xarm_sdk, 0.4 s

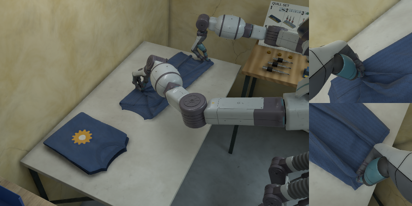R 737 -490 835, -63 8 -77, 77 -9 -64, 0, tips 20 47 154, 28 64 155, 6 61 154. L 971 -35 843, 0 0 -100, -99 12 0, 0, tips 20 -54 153, 30 -69 155, 6 -61 154. Base. Camera 253 1228 1989, 34 -67 -66, -90 -44 -1
right.set_servo_cartesian([736.6, -490.2, 834.5, -140.6, -0.3, 83.0])
right.set_gripper_position(0)
right.move_thumb(20.2, 47.0, 154.1)
right.move_index(28.4, 64.3, 155.3)
right.move_middle(6.1, 61.0, 153.8)
left.set_servo_cartesian([970.8, -34.8, 842.7, -179.7, -0.1, -97.1])
left.set_gripper_position(0)
left.move_thumb(20.2, -54.0, 153.3)
left.move_index(29.6, -68.8, 155.2)
left.move_middle(6.5, -61.5, 154.2)
base.move(0.0, 0.0, 0.0)

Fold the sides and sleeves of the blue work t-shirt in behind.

right.set_servo_cartesian([736.5, -490.1, 834.8, -140.6, -0.3, 83.0])
right.move_thumb(23.1, 69.1, 146.5)
right.move_index(28.5, 48.5, 149.5)
right.move_middle(6.7, 56.4, 151.7)
left.set_servo_cartesian([940.8, -26.7, 876.3, -180.1, 0.1, -97.6])
left.move_thumb(23.4, -72.4, 146.4)
left.move_index(29.3, -54.7, 150.0)
left.move_middle(6.3, -58.0, 152.5)
base.move(0.1, 0.0, 0.0)
